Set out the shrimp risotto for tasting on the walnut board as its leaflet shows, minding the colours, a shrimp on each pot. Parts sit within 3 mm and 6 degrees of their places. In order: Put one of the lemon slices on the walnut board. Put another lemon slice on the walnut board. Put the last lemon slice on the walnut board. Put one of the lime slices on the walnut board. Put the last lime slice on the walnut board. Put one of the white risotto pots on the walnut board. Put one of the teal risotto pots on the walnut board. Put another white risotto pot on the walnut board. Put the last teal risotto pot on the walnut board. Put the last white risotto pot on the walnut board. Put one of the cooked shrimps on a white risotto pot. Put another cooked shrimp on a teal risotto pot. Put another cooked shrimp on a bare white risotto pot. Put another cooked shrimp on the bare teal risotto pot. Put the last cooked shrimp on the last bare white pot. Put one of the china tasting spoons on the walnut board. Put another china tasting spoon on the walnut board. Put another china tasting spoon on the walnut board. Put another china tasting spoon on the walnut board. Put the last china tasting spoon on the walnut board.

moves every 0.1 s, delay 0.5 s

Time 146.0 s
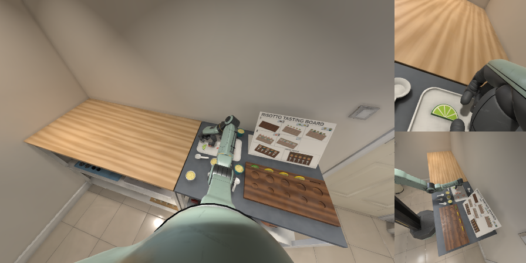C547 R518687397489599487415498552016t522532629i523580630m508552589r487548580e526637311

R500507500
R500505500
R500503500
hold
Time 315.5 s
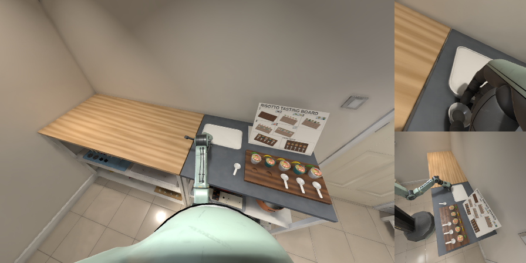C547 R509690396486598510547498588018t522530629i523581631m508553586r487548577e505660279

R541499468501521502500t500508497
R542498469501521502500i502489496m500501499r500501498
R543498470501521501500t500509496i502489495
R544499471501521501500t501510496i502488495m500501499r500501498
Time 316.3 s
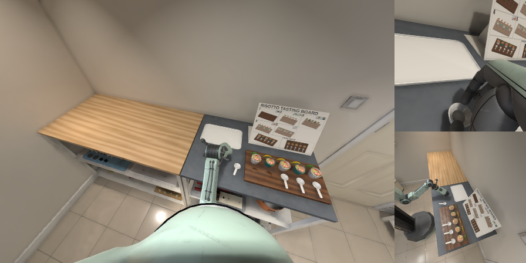C547 R537684372487597521584499555018t522530629i523581631m508553578r487549571e508665261

R548499479502521500500
R548498480502521499500
R548498481502521499500
R548498482502522499500
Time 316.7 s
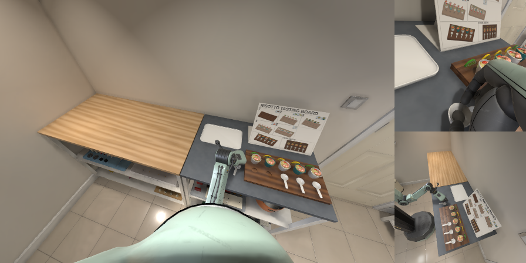C547 R559683359493596527598501522018t523530629i523581631m508554577r487550568e509666258

R548498483502522499500
R548499485502521499500
R542501488502517499500
R531506493501513499500
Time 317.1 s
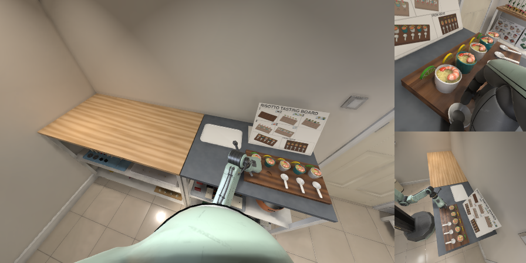C547 R580683350501595532600502491018t523530629i523581631m508554576r487551568e513665260

R519507496500508499500
hold
R501500500t500509496i502489495
Rt500506498i502492497
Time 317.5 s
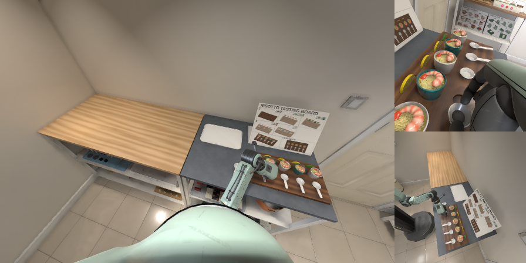C547 R602682342512593534592503460018t523530629i523581631m508554576r487551568e520663266

Rt499504498i501493497
R500502500501501499500t500504498
R500506500502501497500
R499507500
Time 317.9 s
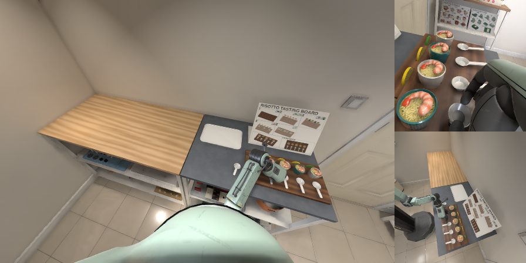C547 R611684340516593533586503449018t523530629i523581631m508554576r487551568e524661269

R499506499501500499500
R500505499
R500504498
R500501498497500501500
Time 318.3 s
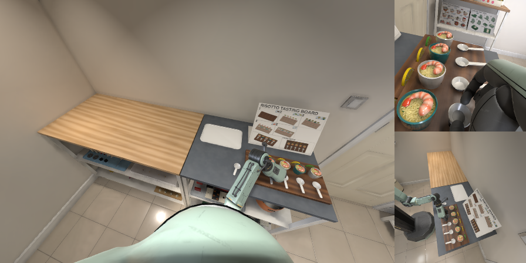C547 R611684340517593533585503448018t522530629i523581631m508554576r487551568e524661269

R500500499492500502500
R500500501488500503500t499505498
R501501503487500504500
R501502503489500504500
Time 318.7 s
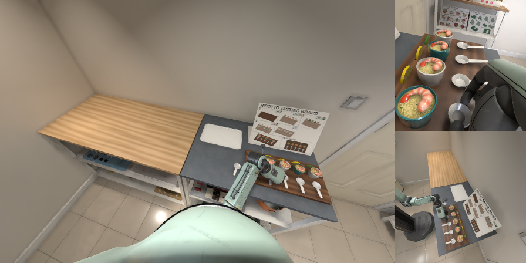C547 R611687340520592535585501448018t523530629i523581631m508554576r487551568e522662267

R501502503494500502500
hold
R500501499
R500502499501500500500
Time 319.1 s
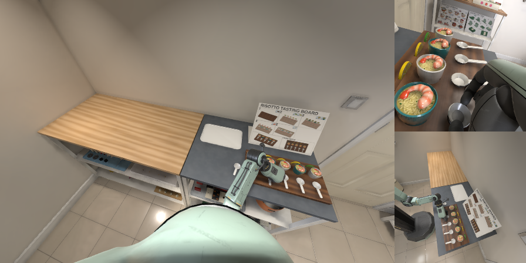C547 R611687339517595525585498448019t523529630i523580631m508554576r487551568e525661271

hold
Rt500506498i502492497
Rt500507497i502491496
Rt500508497i502490496
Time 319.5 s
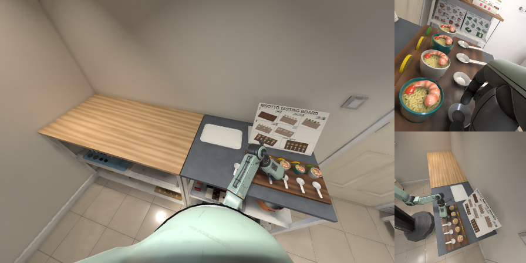C547 R611688340514598515585496448018t522530630i523580631m508554576r487551568e527658276

Rt500504499i501495498
R500501500t499500500i499500500
Rt500499500
Ri500501500
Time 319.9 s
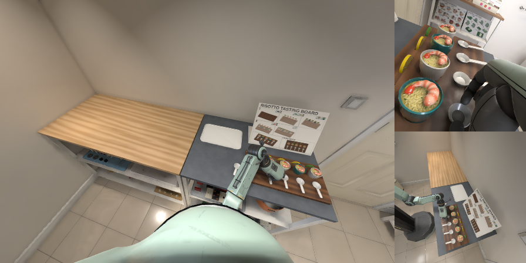C547 R611688340514598516585496448018t523530629i523581631m508554576r487551568e527659275

Rt500498500i500502500
Rt500498500
Rt500495501i499505500
Rt500497500m500499503r500499502
Rt500499499i500503499m500499507r500498506
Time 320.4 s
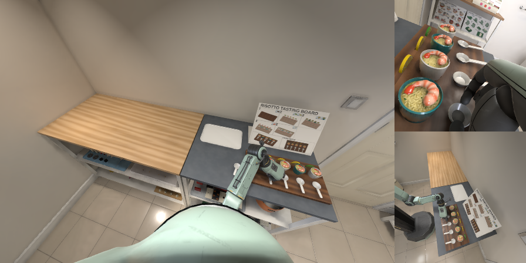C547 R611688340514598516585496448019t523529629i523581631m508554576r487551568e527659275

Rt500502499r500497508
Rm500500507r500498508
Rm500500507r500499506
hold
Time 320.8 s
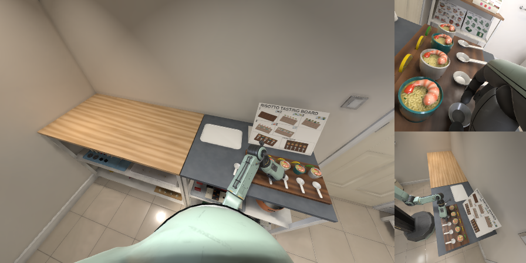C547 R611689340514598516585496448023t523527629i523583631m508554576r487551568e527659275

Rm499500504
hold
R499493500m500500501r500500501
R496480501
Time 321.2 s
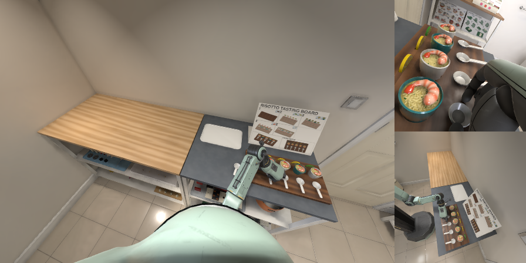C547 R611689340514598516585496448024t522526629i523586630m508553583r487548576e527659275

R487474504
R474476508
R474484508
R486494504
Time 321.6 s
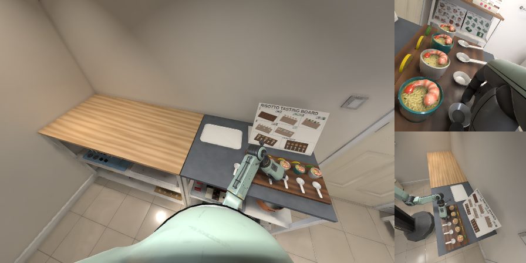C547 R611689340514598516585496448024t522527629i523586630m508553589r487548579e527659275

hold
R501501500
hold
R500498500
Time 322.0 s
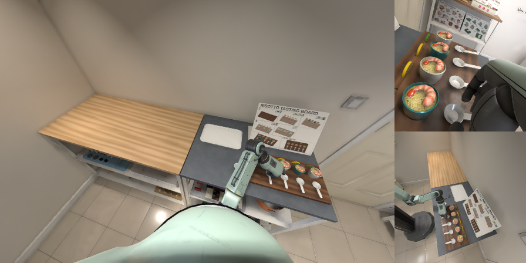C547 R605679342514598516585496448024t523527629i523586630m508553589r487548580e526658277

R500494500e500494500
R500488500e500487500
R500482500e500482500
R500477500e500480501
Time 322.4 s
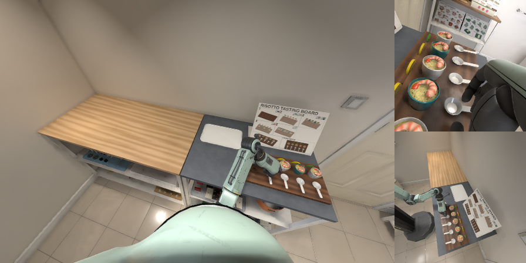C547 R601678343514598516585496448024t523527629i523586630m508553589r487548580e525658278

R500475500e501479501
R500476500e501479501
R500479500e500480500
R500480500e500480500
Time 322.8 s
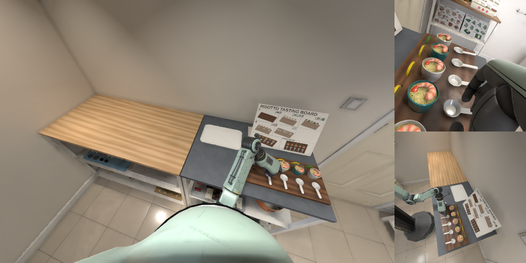C547 R601677343514598516585496448024t523527629i523586630m508553589r487548580e525658278

R500480500e500480500
R500480500e500480500
R500481500e500480500
R500481500e500480499
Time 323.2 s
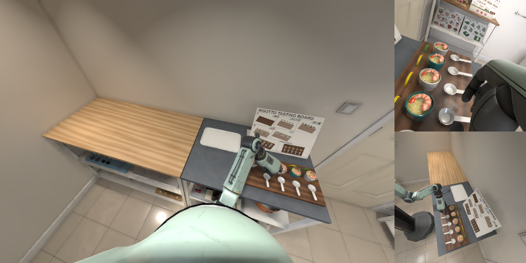C547 R601676343514598516585496448024t523527629i523586630m508553589r487548580e525658279

R500481500e500480499
R500480500e500480500
R500480500e500480500
R500481500e499480499
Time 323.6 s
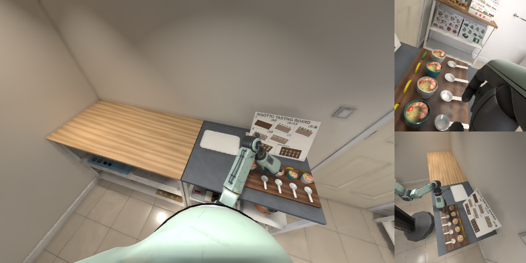C547 R601676343514598516585496448024t523527629i523586630m508553589r487548580e525658279

R500485500e499481498
R500491500e499486498
hold
hold
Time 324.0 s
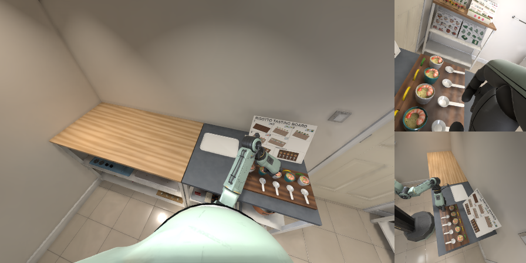C547 R601676343514598516585496448024t523527629i523586630m508553589r487548580e525658279

hold
hold
hold
R488511503500504500500t499497500i499502500
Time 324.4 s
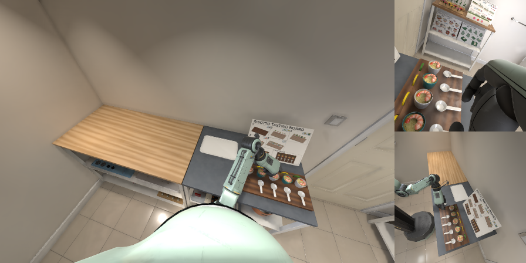C547 R601678343514598516585496448024t523527629i523586630m508553589r487548580e525658278

R477524506500509500500t499496500i499503500
R469533508499511500500
R465537509499513501500
R464539510500514501500
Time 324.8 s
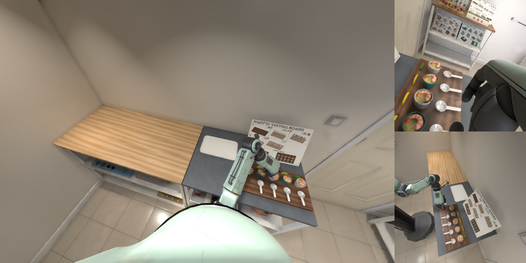C547 R601678343514598516585496448024t523527629i523586630m508553589r487548580e525658278

R465538510500514501500
R465538510500513502500
R465538509500513502500
R465538510500513502500
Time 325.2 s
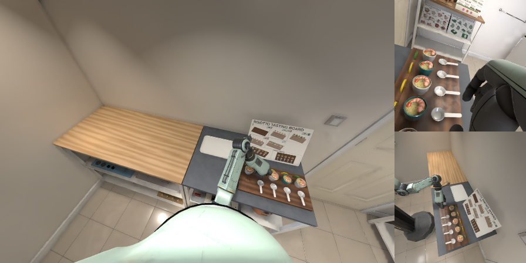C547 R591689345516598513577496437028t522523629i522589630m508553589r487548580e521659278

R466537509500513502500
R472532508500511502500
R480526505500508502500
R490514502
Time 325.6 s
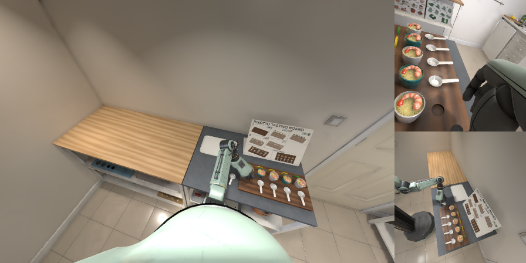C547 R575707350517598509562497422029t522523629i522589630m508553589r487548580e517658283

hold
hold
hold
R500500500500500500500
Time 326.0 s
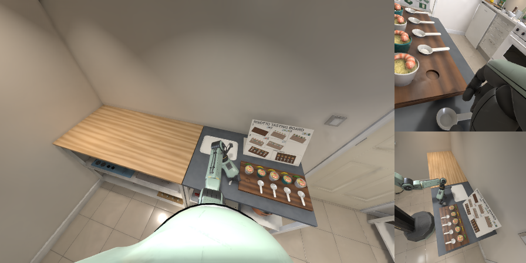C547 R561722353518598506547497412029t522523629i522589630m508553589r487548580e515654291

hold
R503501501500503500500
R508502501500509500500
R512502501500513500500
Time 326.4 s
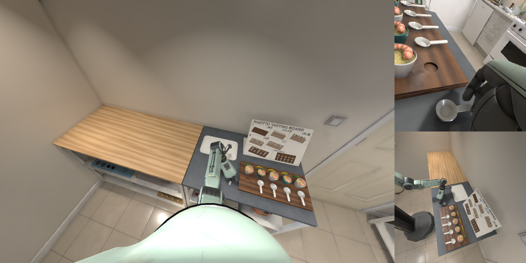C547 R560725353517598506545497411029t522523629i522589630m508553589r487548580e515653293

R513502501500514500500
R510505501500511500500
R504508500
R500509500
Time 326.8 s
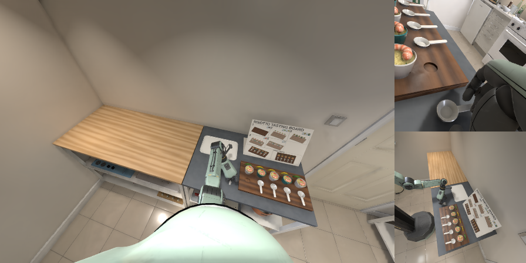C547 R561725353517598505542497409029t522523629i522589630m508553589r487548580e515652294

R499508500
R500505500
hold
R500501500
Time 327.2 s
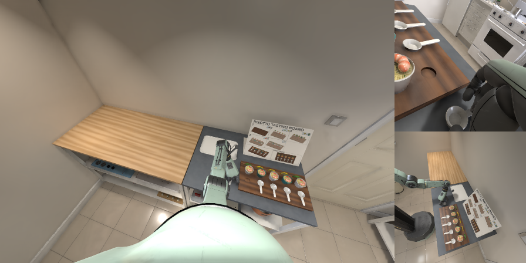C547 R565727353518598502525497403029t522523629i522589630m508553589r487548580e520646302

hold
hold
hold
Rt500501500i500498500
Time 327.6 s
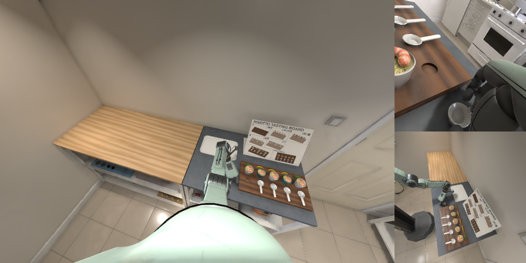C547 R566730353518598502525497403029t522523629i522589630m508553589r487548580e522644304

Rt501504500i501495500
hold
Rt501505500i501495500
Rt500504500i500495500
Ri500495500
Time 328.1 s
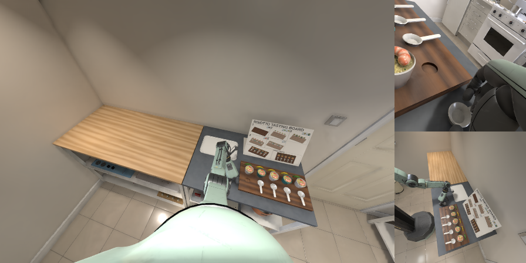C547 R565730353518598502525497403029t522523629i522589630m508553589r487548580e521644304

Rt500502500i501495500
Rt500501499i500497499m500500499r500500499
R500499501m500500497r500501497
R501492501t500504499i500496499m500500496r500500497
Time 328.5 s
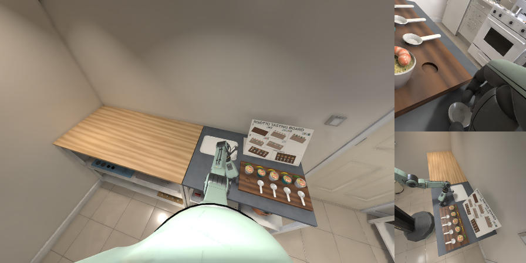C547 R565730353518598502525497403021t523528629i523583630m508553589r487548580e521644304

R503485500t500505499i501495499m500500496r500500497
R514484494503497499500i501494498m500500497r500500497
R526486489506493497500t500505498i501493497m500500497r500501497
R536488486508492496500
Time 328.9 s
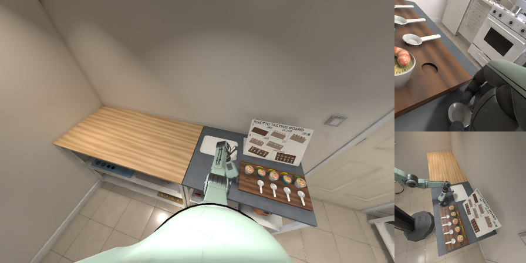C547 R565730354518598502525497403019t522529629i523581631m508553589r487548580e521644304

R544490484510490495500t501507498i501492497m500500497r500501497
R543495485509490495500
R532502488507493496500t501508497i502491496m500500497r500501497
R518505493504496498500
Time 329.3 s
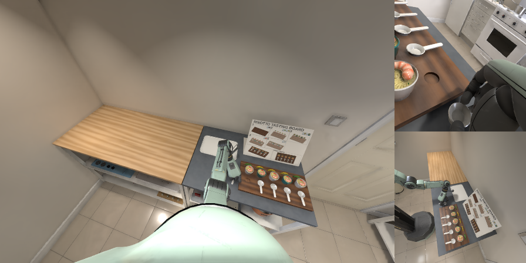C547 R570724352519598506529500404018t522529629i523581631m508553584r487549575e521648299

R507503497t501509496i502490496m500500498r500501498
Rm500501498r500501498
Rt501506497i501493497m500501497r500501498
R500500500500500499500t501505498i501494498r500501498
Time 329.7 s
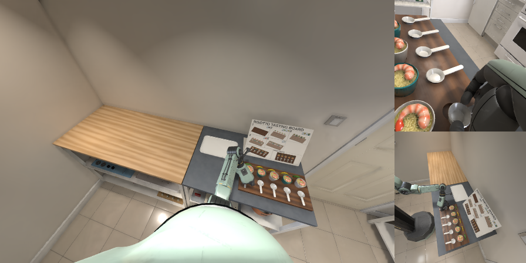C547 R587721347522595522542511410018t522529630i523581631m508553581r487550572e522656284

hold
R500502500m500500499
R500506501499500502500
R500508501498500502500
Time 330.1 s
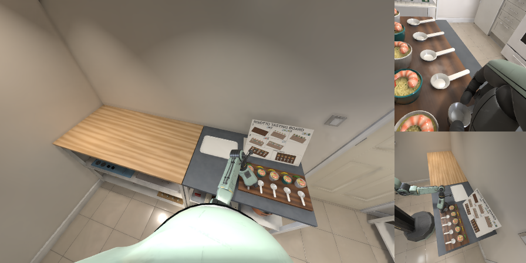C547 R591722346522594524544512411018t522530629i523581631m508554578r487551569e523658280

R500507500
R499505499
R499502498
R500502497497500501500
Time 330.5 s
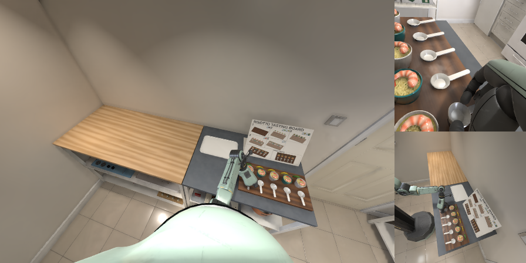C547 R591723346523594524544512411019t523530629i523581631m508554576r487552568e523658281

R501501499492500503500i500494497
R501501501488500504500i500494497
R501501503486500504500t500507497i501493497
R501501503489500504500t500508497i501492497
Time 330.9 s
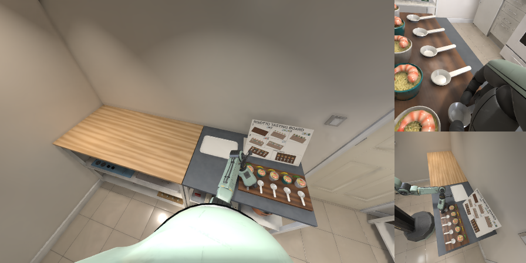C547 R590725346521595523544511411019t523530629i524581631m508554576r487552568e523657282

R501501502494500502500t500509496i502491496
Rt500508497i501492497
R500501500501500500500t500506498
Rt500505498i501494497
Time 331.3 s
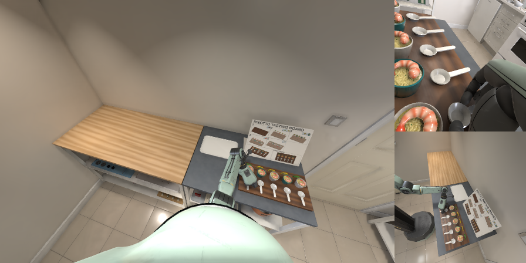C547 R590726345517598510544501410019t523529630i523580631m508554576r487552568e526654288

R500501499
hold
hold
Rt500503499i500497499
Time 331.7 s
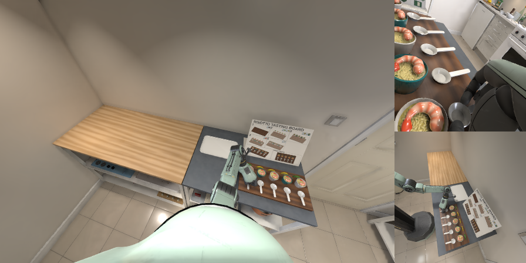C547 R591726346515599502544495410019t523530629i523581631m508554576r487552568e529648296

Rt500499500i500499500
Ri500501500
Rt500499500
Rt500498500i500502500
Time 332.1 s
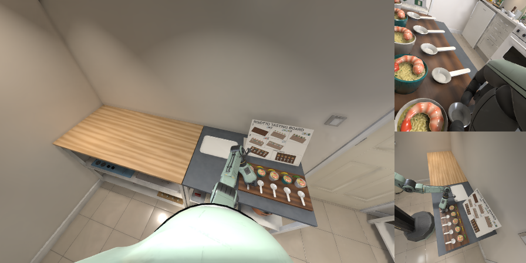C547 R590727346515599503544496410019t523530629i523581631m508554576r487552568e529649295

Ri500502500
Rt500495501i500504500
Rt500497500
Rt500499500m500499505r500498504
Rt500502499m500499507r500499506
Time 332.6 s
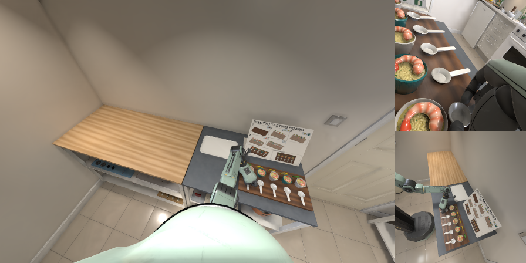C547 R590727346515599503544496410020t523529629i523582631m508554576r487552568e529649295

Rm500500507r500499506
Rm500500507r500499506
Rm500500506r500498505
Rm500499505r500498505
